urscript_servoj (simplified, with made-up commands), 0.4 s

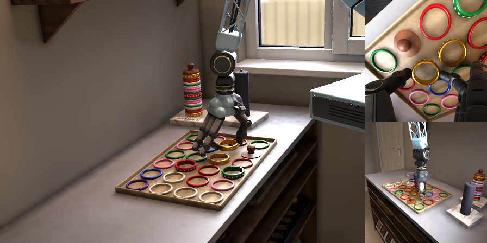R joints -24 38 6 126 -15 16 -36, 504 250 40, 1 0 -100, 18 98 0, 63, tips 0 -45 170, 30 112 167, 0 42 171, -30 107 171. Torso joints 523. Camera -699 1263 671, 78 -54 -33, -59 -80 -8
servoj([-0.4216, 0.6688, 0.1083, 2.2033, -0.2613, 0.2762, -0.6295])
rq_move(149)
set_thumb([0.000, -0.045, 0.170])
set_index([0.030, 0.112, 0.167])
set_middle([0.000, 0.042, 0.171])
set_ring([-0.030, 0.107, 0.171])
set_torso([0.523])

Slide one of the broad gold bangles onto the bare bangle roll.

servoj([-0.4129, 0.6478, 0.1191, 2.2048, -0.2569, 0.2991, -0.6331])
rq_move(174)
set_thumb([0.000, -0.041, 0.170])
set_index([0.030, 0.113, 0.168])
set_middle([0.000, 0.034, 0.170])
set_ring([-0.030, 0.112, 0.167])
